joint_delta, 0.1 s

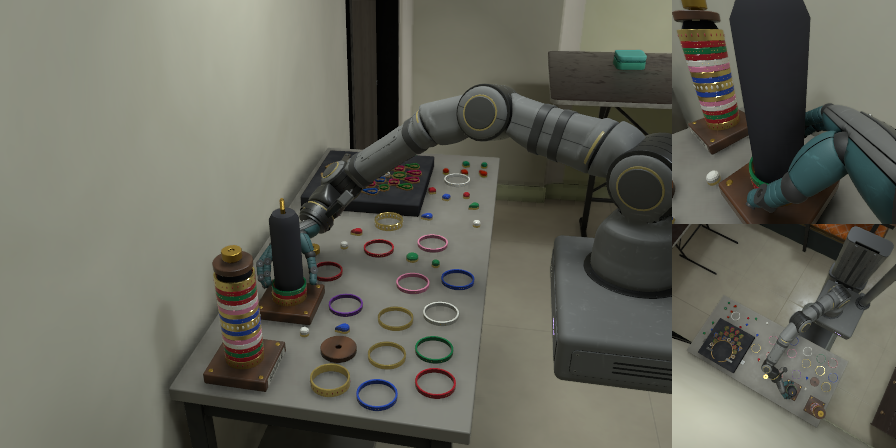R joints 27 73 18 58 54 60 -62, 609 25 55, -22 71 -67, 92 38 10, 66, tips 14 1 105, 18 78 106, 3 82 106. Torso joints 537. Base. Camera 262 980 709, 23 -85 -48, -97 -24 -4

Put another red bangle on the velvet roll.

R502502498494500502504502t500499500i500501500m501499500 B500500500
